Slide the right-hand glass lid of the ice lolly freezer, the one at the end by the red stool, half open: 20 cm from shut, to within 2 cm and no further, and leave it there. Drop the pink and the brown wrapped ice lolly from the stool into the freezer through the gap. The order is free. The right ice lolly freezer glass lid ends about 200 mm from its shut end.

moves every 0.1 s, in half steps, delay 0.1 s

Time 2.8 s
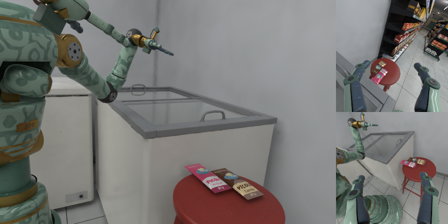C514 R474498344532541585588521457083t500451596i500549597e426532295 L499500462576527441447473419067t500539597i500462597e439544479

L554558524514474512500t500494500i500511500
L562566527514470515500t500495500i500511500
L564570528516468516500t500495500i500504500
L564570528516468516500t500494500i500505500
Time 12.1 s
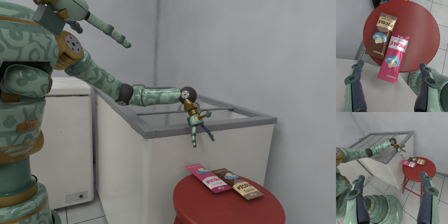C514 R474499343532541585588521457083t500450596i500549597e426532295 L536576432535584460425500434083t500550596i500451597e460543466

L499518494
hold
hold
hold
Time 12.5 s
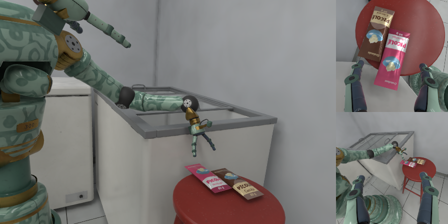C514 R474498343532541585588521457083t500450596i500549597e426532295 L537582430534585459422500437083t500550596i500451597e461545463

hold
hold
L499498502
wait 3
L497502500505500506500
L497510500512502511500
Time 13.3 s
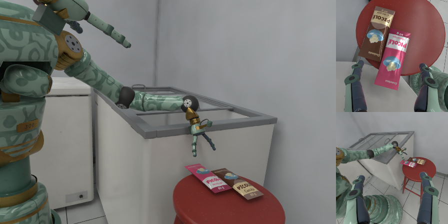C514 R474498343532541585588521457083t500450596i500549597e426532295 L537582431534585459422500437083t500550596i500451597e461545463

L499516502518502515500
L499522502525502520500
L496524502528502522500
L496526502529502521500
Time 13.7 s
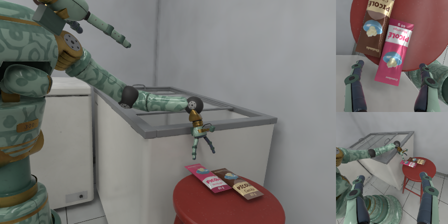C514 R474498343532541585588521457083t500450596i500549597e426532295 L537586431523593470422500438083t500550596i500451597e466543459

L498534503528502520500
L496542502523502519500
L496544502515502513500
L497542500508500506500
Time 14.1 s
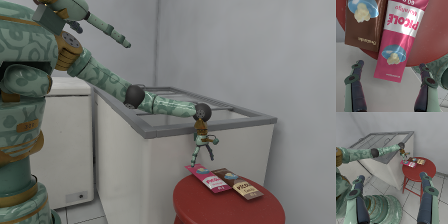C514 R474499343532541585588521457083t500450596i500549597e426532295 L537594432508599489421500439083t500550596i500451597e472542450

L497536500
L496528499
L497514500
hold
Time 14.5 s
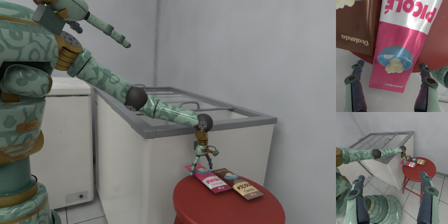C514 R474498343532541585588521457083t500450596i500549597e426532295 L537602432505600493421500439083t500550596i500451597e474542444

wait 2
Lt500495500i500505500
hold
Lt500495500i500505500
Lt500496500i500505500
Lt500496500i500505500
Li500505500
